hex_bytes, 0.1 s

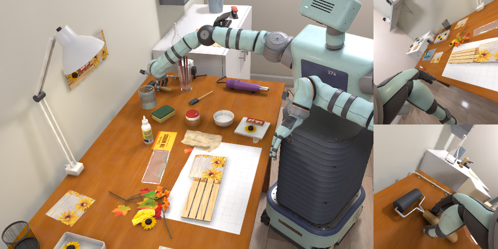R -218 944 1576, -23 97 9, 44 2 90, 34, tips 13 15 105, 18 63 105, 3 62 105. L 239 760 840, 0 100 0, 73 0 69, 81, tips 13 10 103, 18 -89 104, 3 -89 105. Base. Camera 959, -5 61 79, 100 9 0

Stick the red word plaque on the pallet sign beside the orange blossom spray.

8107FF7B980080080093380080080080080080080080080082282680D80080081C000800800800800800800800800800800800800
